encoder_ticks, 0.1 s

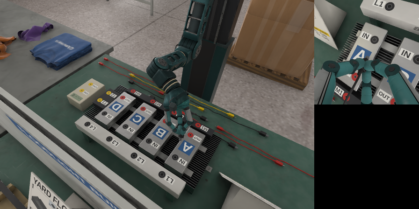R joints 0 6 101 66 -80 92, 495 164 172, 36 43 -83, -1 -89 -46, 5, tips 0 -13 150, 2 1 150, -15 8 152. Torso joints 811. Base. Camera 890 317 769, -56 -37 -74, -57 82 3
2043,2117,3193,2794,1138,3099,5,0,-13,150,2,1,150,-15,8,152,811,0,0,2048

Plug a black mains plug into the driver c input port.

2146,2133,3176,2810,1120,3249,6,-1,8,137,-7,-8,143,9,-14,132,811,0,0,2048
